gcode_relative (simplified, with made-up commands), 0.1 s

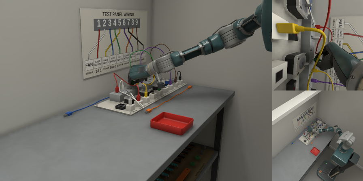R 715 -234 64, 60 -48 -64, 71 69 14, 0, tips 8 36 123, 16 56 125, 7 45 63, -10 43 56, -22 42 51. Base. Camera 13 854 399, 51 -81 -28, -85 -53 1

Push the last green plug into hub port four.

G91 G1 X-0.2 Y-0.4 Z-0.6 A0.0 B-1.0 C0.0 S0.2
